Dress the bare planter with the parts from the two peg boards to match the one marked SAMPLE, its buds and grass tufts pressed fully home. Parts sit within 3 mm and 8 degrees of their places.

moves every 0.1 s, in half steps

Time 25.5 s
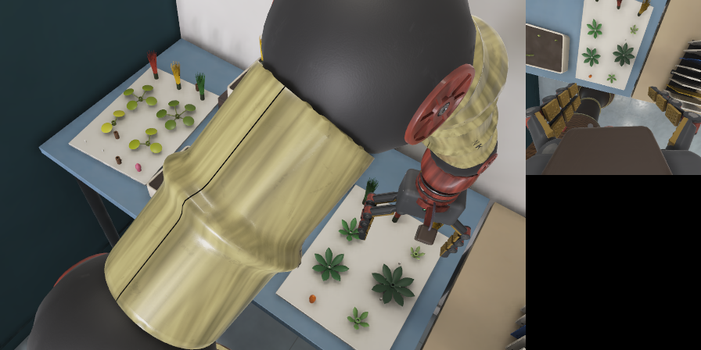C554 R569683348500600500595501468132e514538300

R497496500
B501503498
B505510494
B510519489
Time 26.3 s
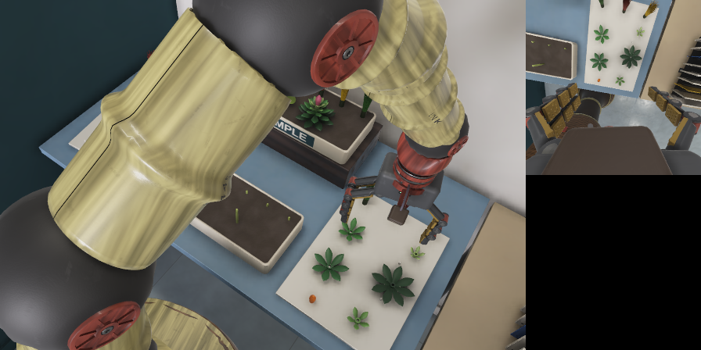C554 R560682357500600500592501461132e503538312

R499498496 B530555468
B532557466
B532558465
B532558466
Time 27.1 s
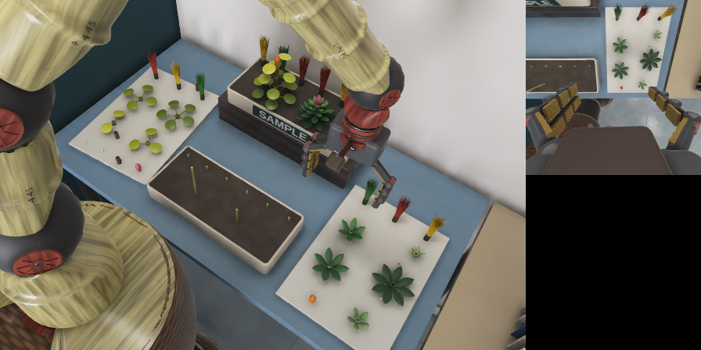C554 R543683379500600500583500444132e479538345

B517533481
B512524486
B508514492
hold
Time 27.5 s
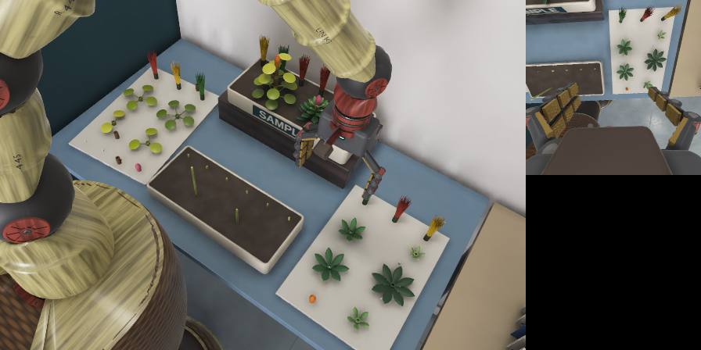C554 R540682383500600500581500441132e474538353

hold
hold
hold
hold
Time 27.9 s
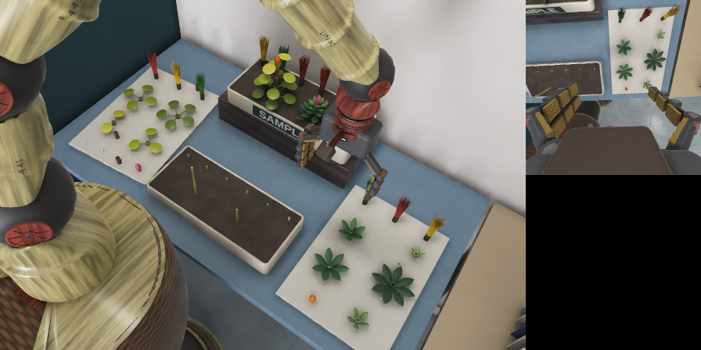C554 R541683382500600501581501441132e474538354

R502506499500500500488
R511516491
R525536483500498500500
R537552476
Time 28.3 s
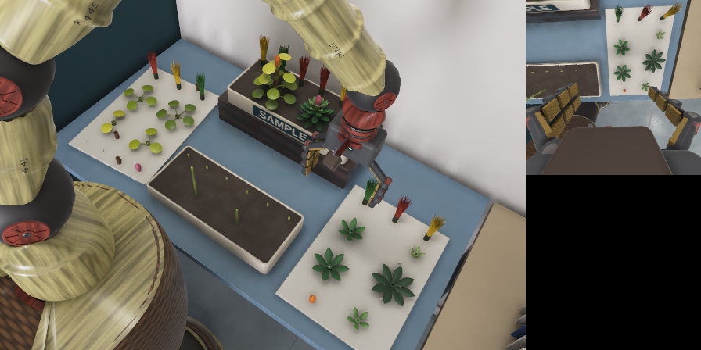C554 R545689380499600500581501442131e479541354

R545566469499498498500
R551574467500496497500
R551576467
R551574467500498497500
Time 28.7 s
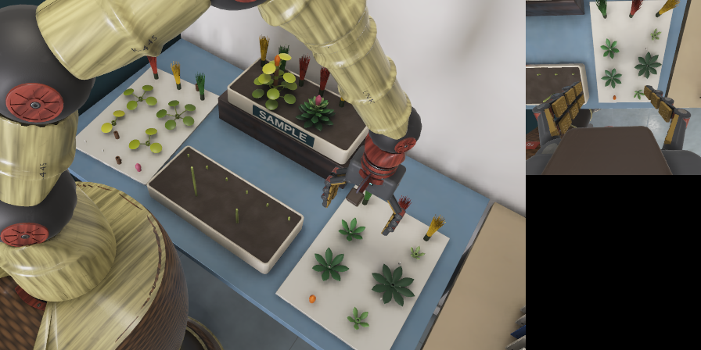C554 R557705374499600501582502443120e493552354

R551574467500496497500
R552576466
R552576466499496496500
R552574466
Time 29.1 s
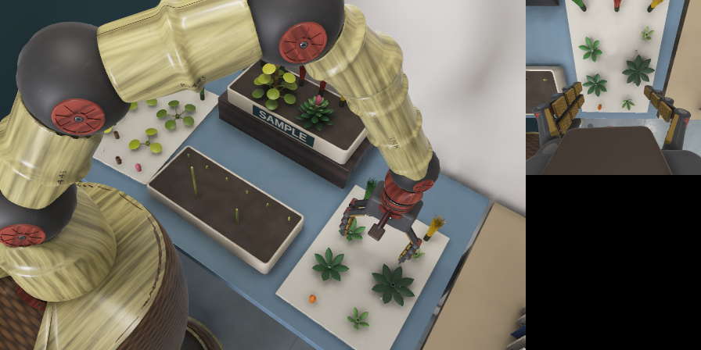C554 R569723366499600500584501446120e507567352

R551574467
R551576467499498498500
R549576468
R547572472500498497500
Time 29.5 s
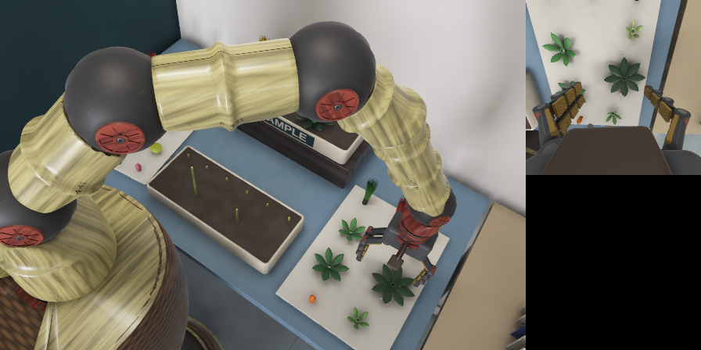C554 R580740360498600500585502447120e518585349

R535558477499496496500
R523544484
R512526493
R503512497
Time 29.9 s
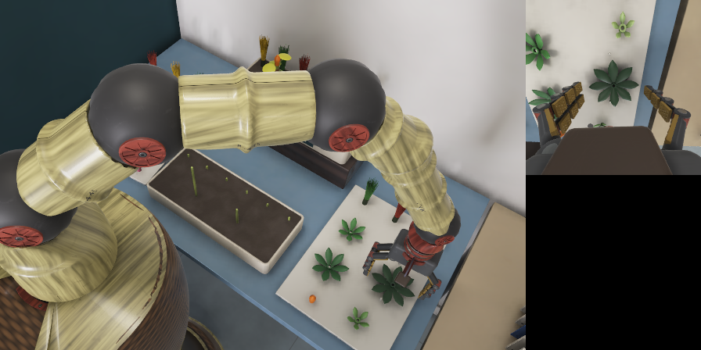C554 R585750357499600500586500448120e523596347

R499502498
hold
hold
hold
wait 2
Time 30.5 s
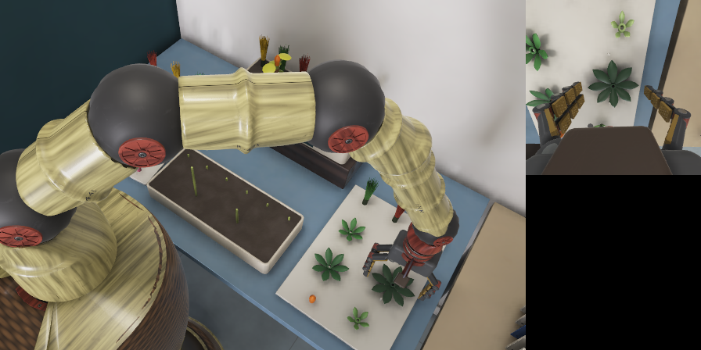C554 R585750357500600500585500448120e523596347

R496492501
hold
hold
hold
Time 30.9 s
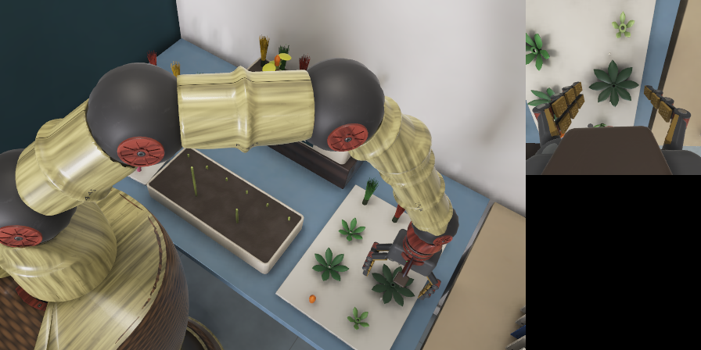C554 R585750357500600499586500448120e523596347

R500506500
R501516502
R501518502
R500512500502498499500
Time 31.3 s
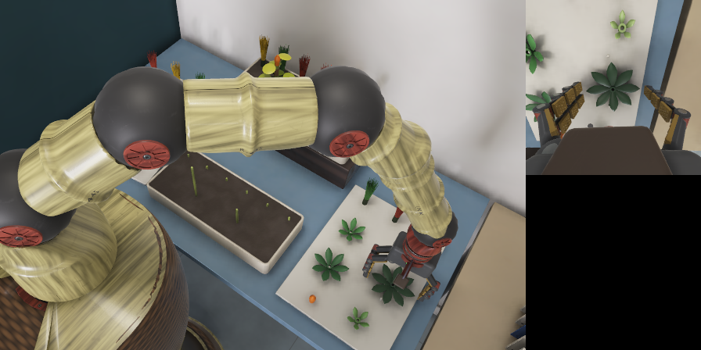C554 R586754357500600500586500448120e524599348

R497506500
hold
hold
R497494500500502500480
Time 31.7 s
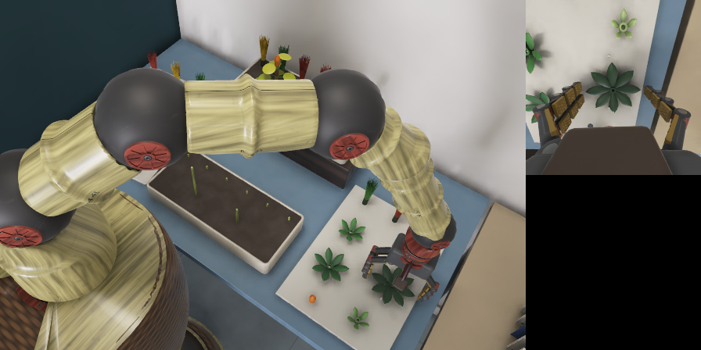C554 R586754357500600500586500449120e524600347

hold
R499496498500500500500
hold
R497496500
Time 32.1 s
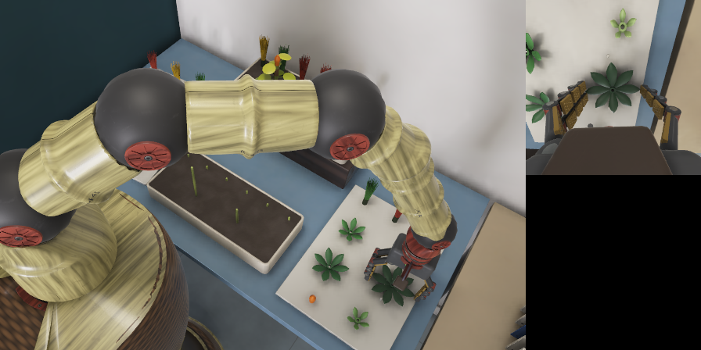C554 R586754357500600500586500448105e524600347

hold
hold
hold
R497496500500500500495
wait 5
R497486500
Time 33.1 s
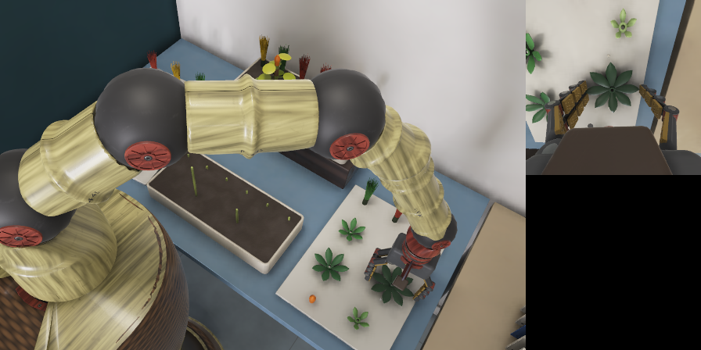C554 R586754357500600500586500448104e524600347

R496472501
R484452505
R466442512
R443438522500502500500
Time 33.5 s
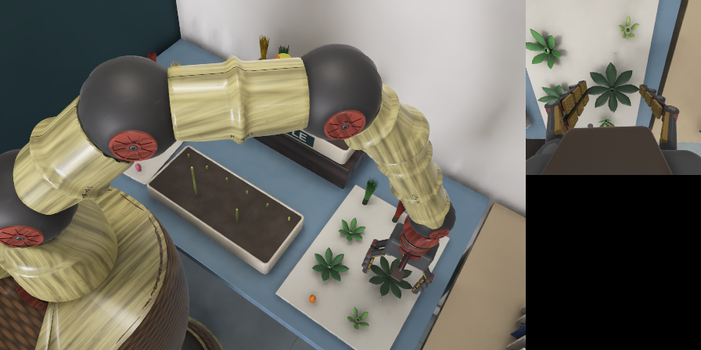C554 R581744359501600500586500448104e521591348

R420442531
R408452535500502500500
R405458535501502502500
R404464536500502503500
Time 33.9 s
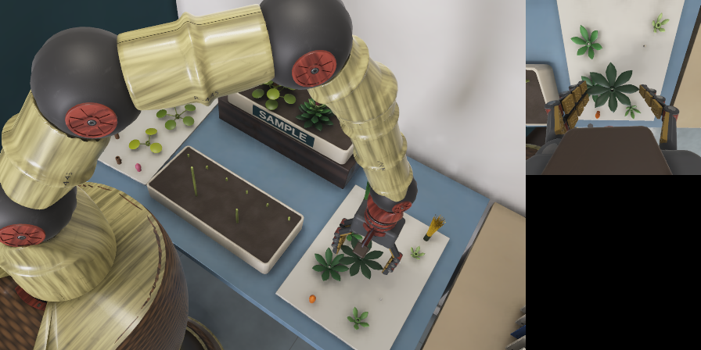C554 R562734366501600500584499446104e511576353

R402468538500502503500
R399472537
R402470538501502502500
R402470538
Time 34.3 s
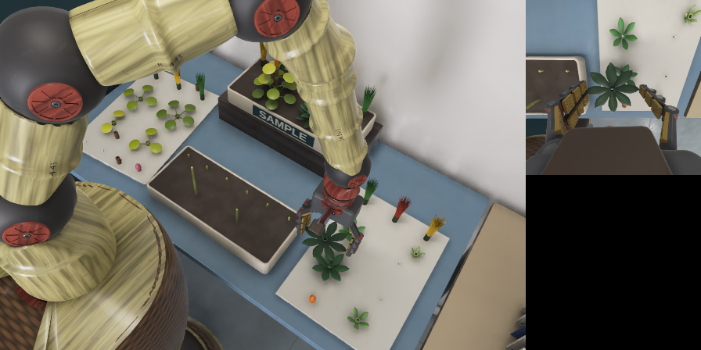C554 R540728375501600500584499445104e500565359

R400470539501502502500
R399472537
R402472538501502502500
R402472538
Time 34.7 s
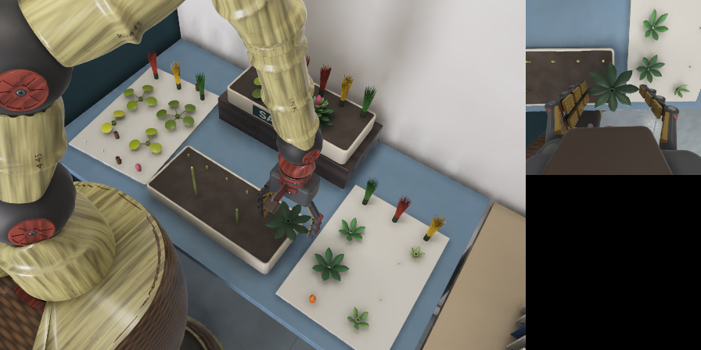C554 R519723383501600500583499444104e487557364

R400472539501502502500
R400476539
R404478536501502504500
R420484531501502504500
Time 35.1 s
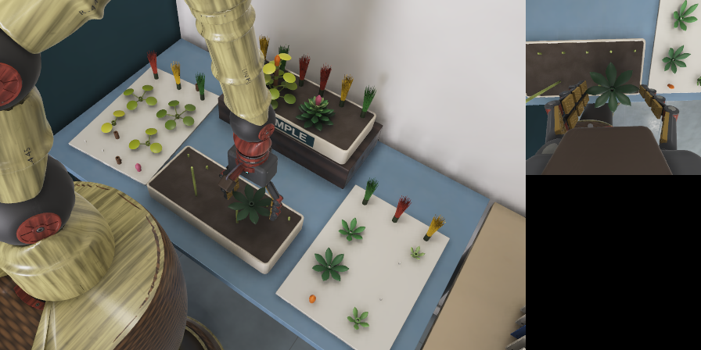C554 R498718390501600499582499442104e474550370

R438492524501502502500
R464502513501502502500
R487506506
R497506500
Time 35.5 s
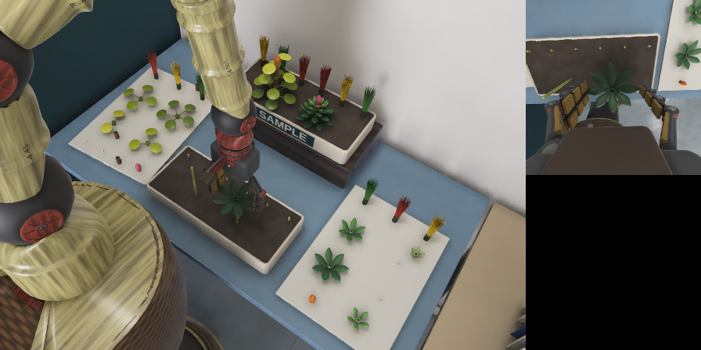C554 R491719393500600500581500442104e469549373

hold
hold
hold
R499496498
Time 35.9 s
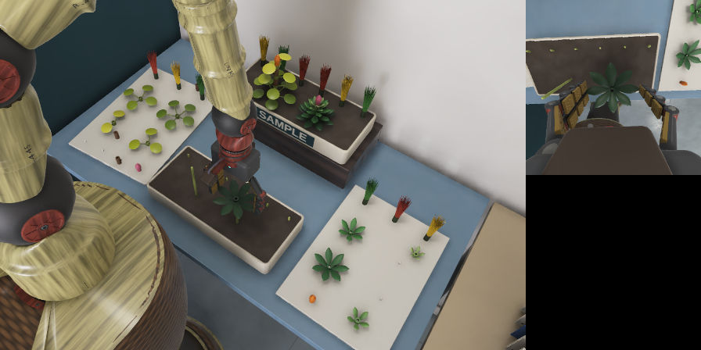C554 R491719393500600500581500442104e469550373

hold
R502498499
hold
hold
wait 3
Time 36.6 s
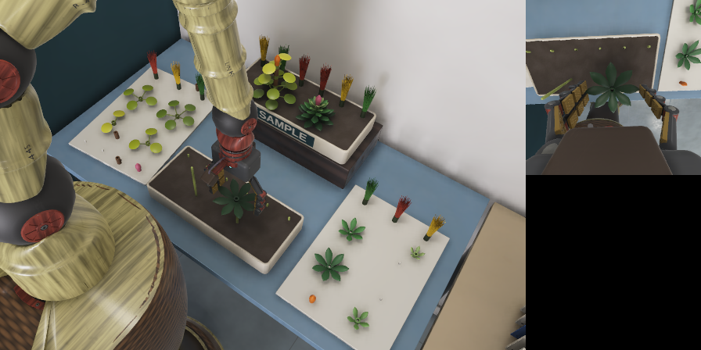C554 R492719393500600500581500442104e470550373

hold
R499506496
R499516493
R499522493
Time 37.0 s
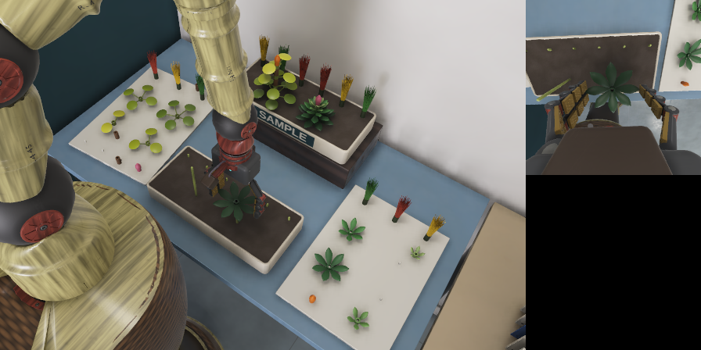C554 R492722392500600500581500442104e471551374

R499524493
R499520496
R497514497
R499510498
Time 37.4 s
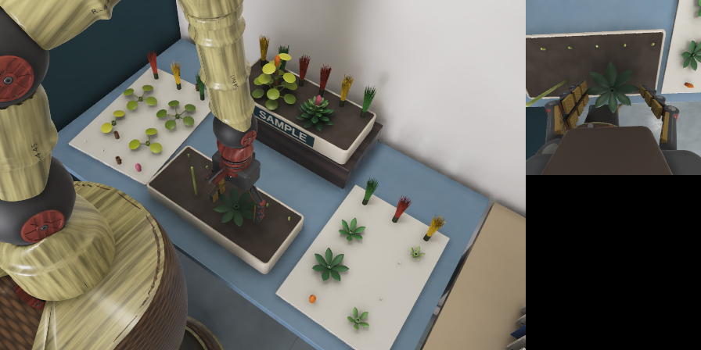C554 R492726392500600500581500442104e474555376

R499508498
hold
hold
hold
R499504498
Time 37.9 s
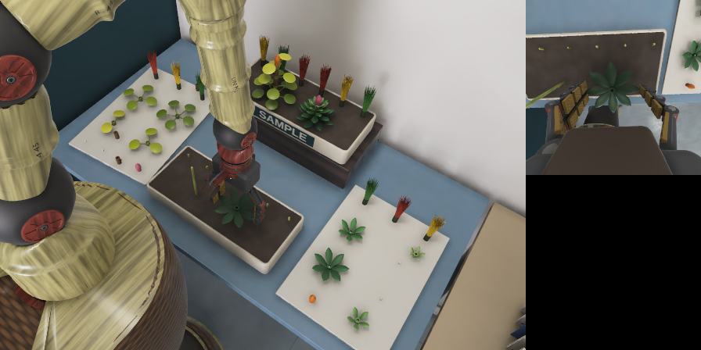C554 R492727392500600500581500442104e474556377

R499516498
R499532498
R499544498
R499548498
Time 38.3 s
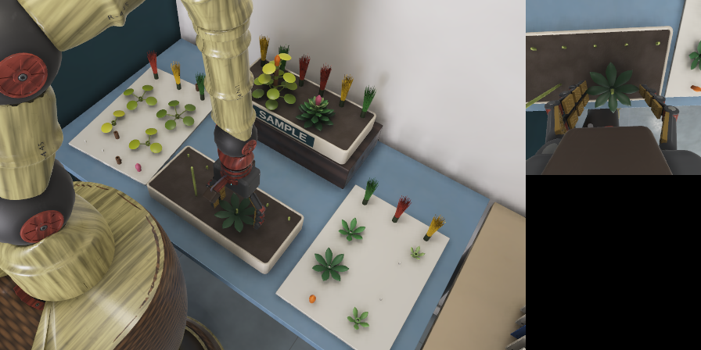C554 R492734392500600499581500442104e478562380

R499542498e524542524
R499528498e519530518
R499516498502502499515
hold
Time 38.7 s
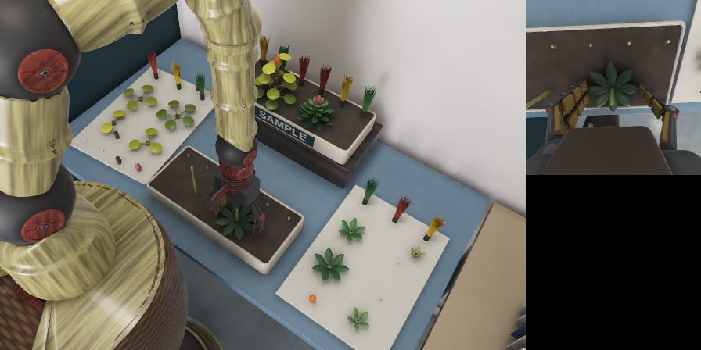C554 R492742392500600500581500441104e482569383

hold
hold
R499498498
hold
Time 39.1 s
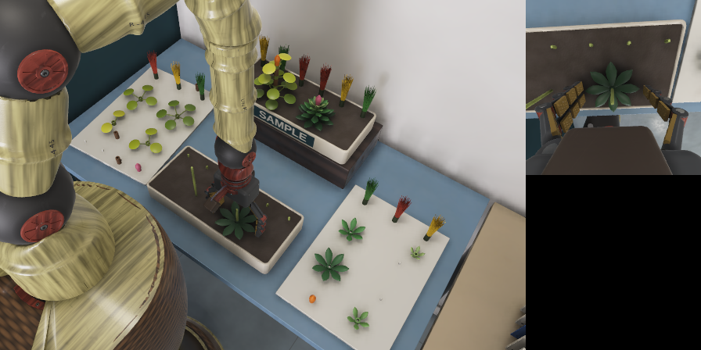C554 R492742392500600500581500441119e482569383

hold
hold
R499486498
R499470498
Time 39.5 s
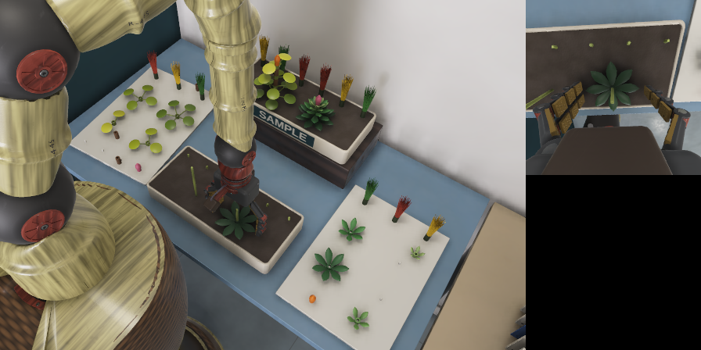C554 R492740392500600500581500441119e482568383

R502446499
R505430496500500500483
R524424488500502500500
R544432478498508501500
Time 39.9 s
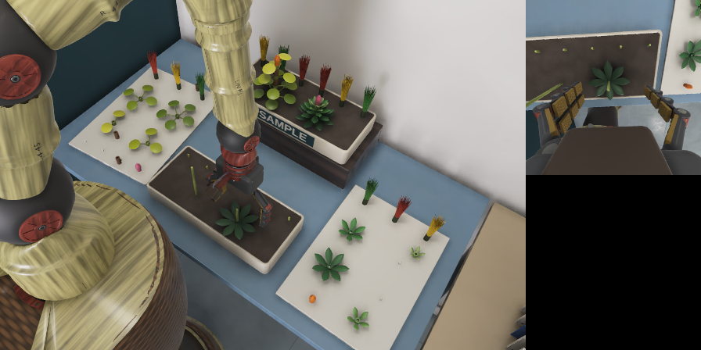C554 R495726391501600500580500440119e477557376

R567460469498518501500
R586492464498526501500
R591518460498526501500
R591530460499522498500
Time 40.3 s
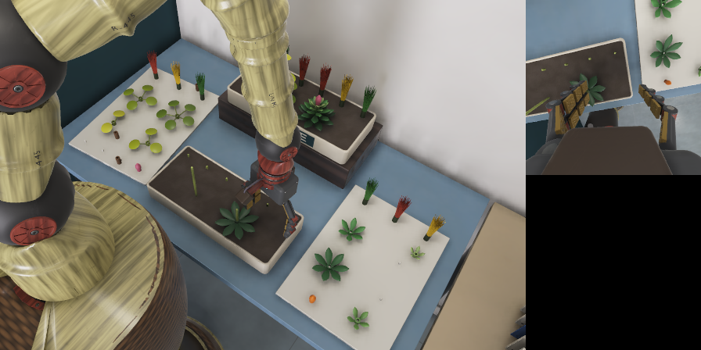C554 R513726383499600500568501427102e484556368

R586536460499520498500
R583538459499518498500
R584542461500516497500
R585544462499516496500
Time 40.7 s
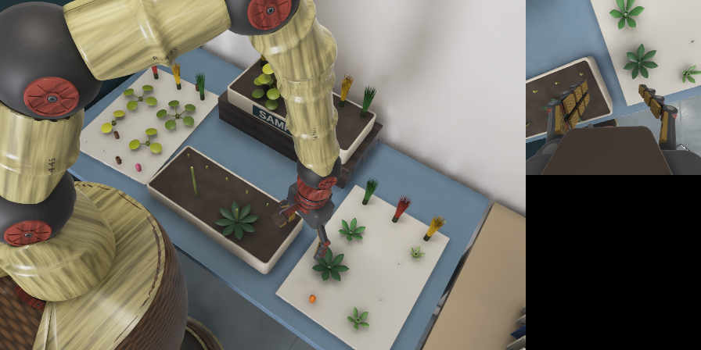C554 R532735375499600501558501419102e498566362

R581544463497518497500
R575542466499518498500
R560538472499520498500
R541532480500520497500
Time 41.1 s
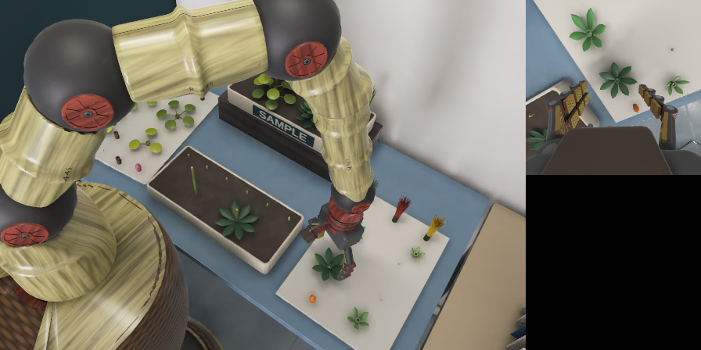C554 R547744369499600500546501411102e508577358

R520522489500512497500
R506512495
R499504498
hold
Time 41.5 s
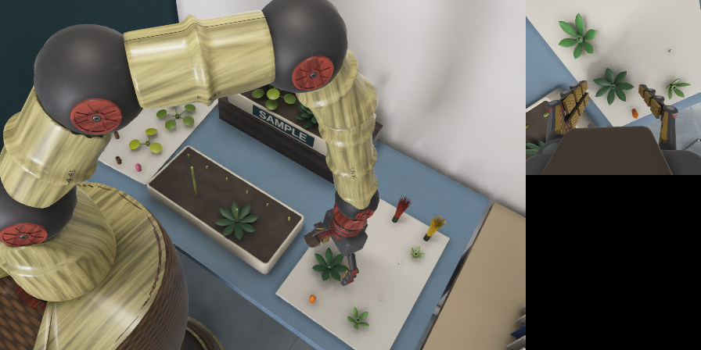C554 R549747368500600500543500410102e511581357

R497498500
hold
R499498498
R495506497
R493516495
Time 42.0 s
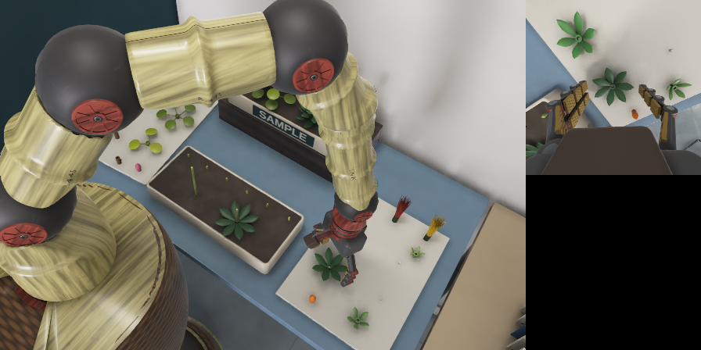C554 R549749368500600500543500410102e511582357

R495520497
R499514498
hold
R497498500
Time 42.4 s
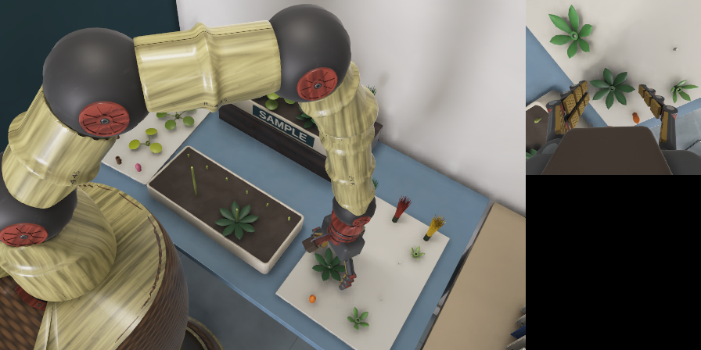C554 R549752368500600500543500410102e512585357

R497496500500500500480
hold
hold
hold
hold
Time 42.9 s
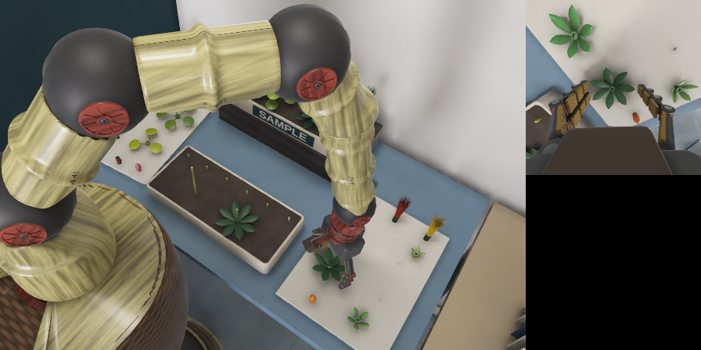C554 R549752368499600500543500410095e512585357

hold
hold
hold
R497498500499500498494
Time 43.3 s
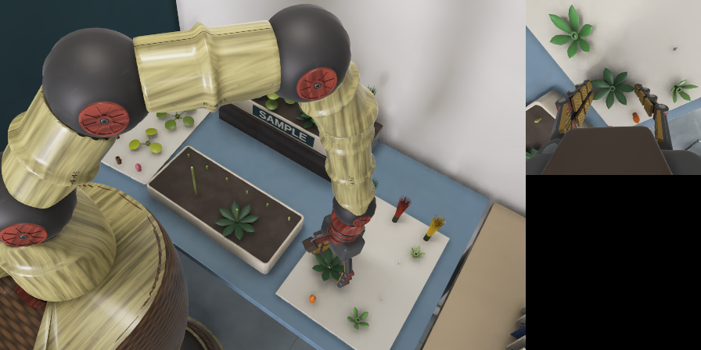C554 R549752368499600500543500410087e512585357

hold
hold
hold
hold
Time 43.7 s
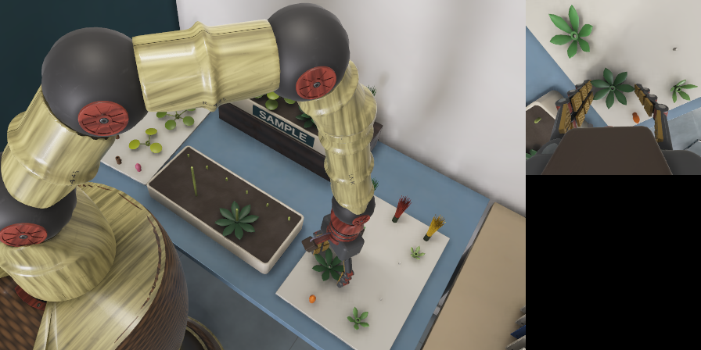C554 R549752368500600500543500410087e512585357

hold
R497486500
R496472501
R488452504
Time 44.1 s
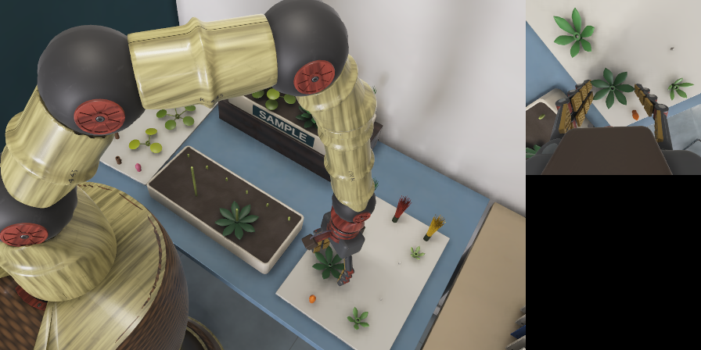C554 R548748368500600500543500410087e511583357

R473438508500498500500
R449432520500492500500
R430432531501488502500
R418438535501488502500
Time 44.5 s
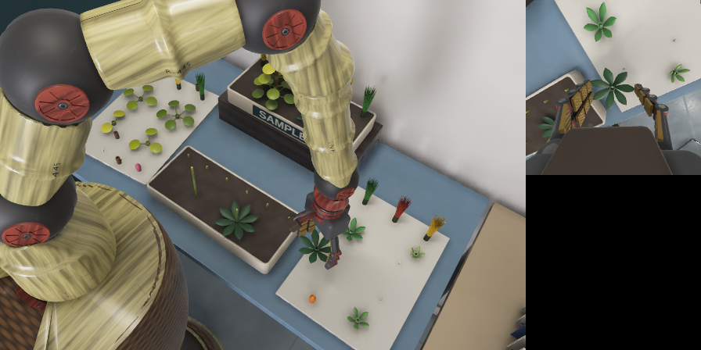C554 R537734373501600500548500413087e502569359

R412446537500490503500
R410452538500490503500
R410454538501490502500
R409456540501492502500
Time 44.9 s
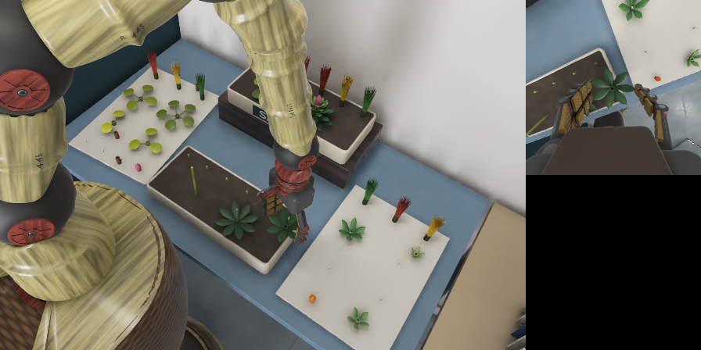C554 R518724381501600500555499416087e488557364

R406458539500494503500
R406460539500492503500
R409464537501490502500
R423474531501488502500
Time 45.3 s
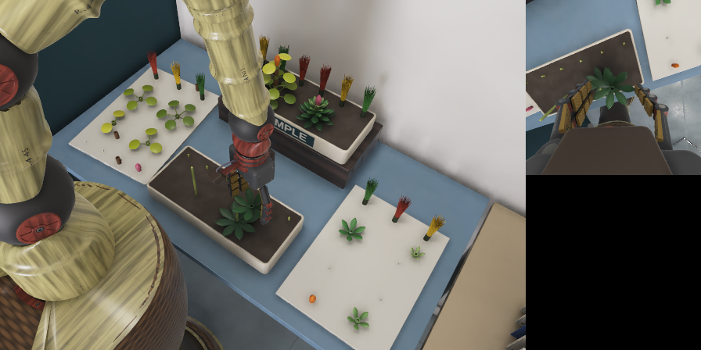C554 R498716389501600500560499420087e473549369

R440484525501490502500
R467496516501494504500
R487506506501496504500
R500506500501498502500
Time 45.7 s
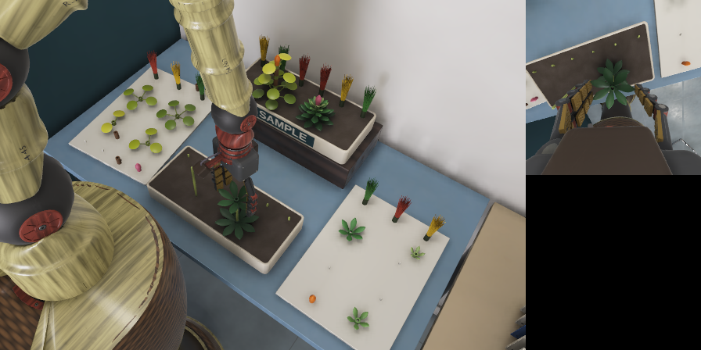C554 R491716392500600500564500423087e468547371

R500500497
hold
hold
hold
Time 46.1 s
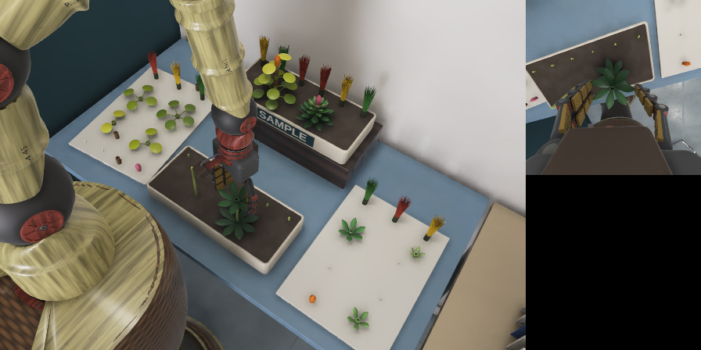C554 R491716392500600500564500423087e468547371

hold
hold
hold
hold
R499508498
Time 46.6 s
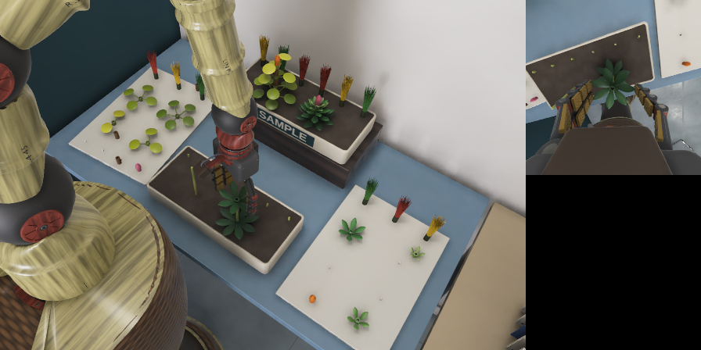C554 R492716392500600500564500423087e468547371

R497518497
R497526497
R499526498
R499522498
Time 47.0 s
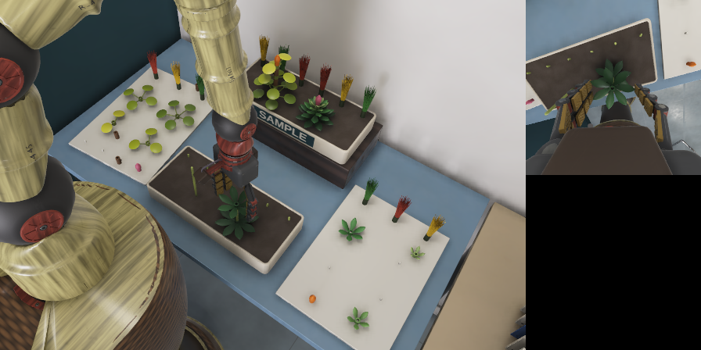C554 R491722392500600500564500423087e472552374

R499514498
R497510497
R499508496
R500504497
